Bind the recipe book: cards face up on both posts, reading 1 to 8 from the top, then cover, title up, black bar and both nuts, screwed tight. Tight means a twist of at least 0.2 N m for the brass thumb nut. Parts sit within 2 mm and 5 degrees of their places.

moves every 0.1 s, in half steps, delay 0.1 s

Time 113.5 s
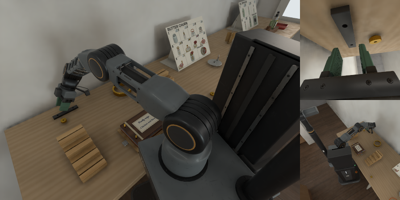C542 R388638393458582461568500426037e467560364

R496522498
R498510501
hold
hold
R500500500500500500462
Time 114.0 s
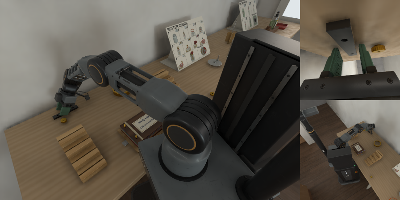C542 R388643392457582461568501426037e467563364

R500500500
hold
hold
hold
hold
hold
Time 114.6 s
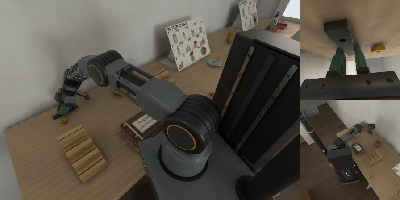C542 R388643392458582461568500427021e467563365

hold
R500482500
R502462499500502500500
R505440497500508500500
R511426495500516500500
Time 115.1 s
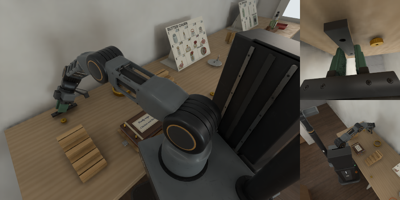C542 R388633392456582463564501424021e468555364

R520414491500526500500
R527412486499536498500
R530412484499540498500
R530414484500540500500
R525432487500534500500
